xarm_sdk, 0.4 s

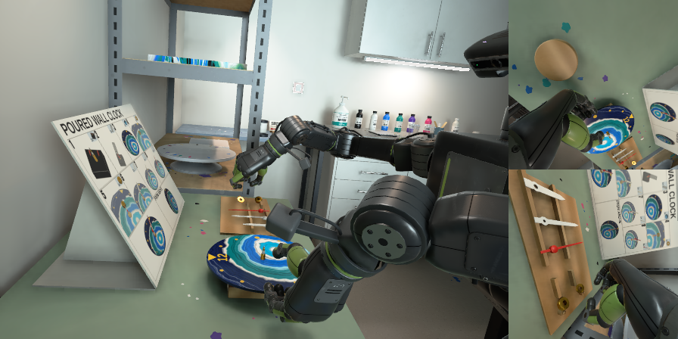R 509 -351 889, 18 -48 -86, 89 46 -7, 15, tips 16 25 106, 17 67 106, 6 43 73, -10 40 66, -21 39 59. L 495 168 926, 24 -94 -25, -10 -28 95, 35, tips 15 -23 124, 21 -72 125, 4 -74 126, -12 -76 122, -27 -80 110. Base. Camera 589 604 1181, -11 -97 -24, -99 9 9
right.set_servo_cartesian([508.7, -351.4, 889.4, -175.5, 30.6, 119.7])
right.set_gripper_position(136)
right.move_thumb(16.3, 24.5, 105.9)
right.move_index(17.5, 66.6, 106.2)
right.move_middle(6.2, 43.3, 73.2)
right.move_ring(-9.7, 40.1, 65.5)
right.move_little(-21.3, 39.0, 59.0)
left.set_servo_cartesian([495.4, 167.9, 926.2, 104.8, -9.4, 12.2])
left.set_gripper_position(312)
left.move_thumb(15.1, -22.9, 124.0)
left.move_index(20.8, -72.5, 125.1)
left.move_middle(4.1, -73.8, 125.5)
left.move_ring(-12.1, -75.9, 121.7)
left.move_little(-27.3, -79.8, 109.6)
base.move(0.0, 0.0, 0.0)

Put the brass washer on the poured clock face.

right.set_servo_cartesian([520.1, -352.3, 881.4, -176.2, 33.7, 120.8])
right.set_gripper_position(165)
right.move_thumb(17.4, 23.6, 106.3)
right.move_index(16.8, 70.2, 107.0)
right.move_middle(6.1, 44.0, 74.4)
right.move_ring(-9.8, 40.5, 66.7)
right.move_little(-21.1, 39.0, 60.5)
left.set_servo_cartesian([495.2, 167.8, 926.2, 104.8, -9.4, 12.2])
left.set_gripper_position(310)
left.move_thumb(14.9, -22.8, 124.1)
left.move_index(20.9, -72.3, 125.1)
left.move_middle(4.1, -73.7, 125.9)
left.move_little(-27.3, -80.0, 109.5)
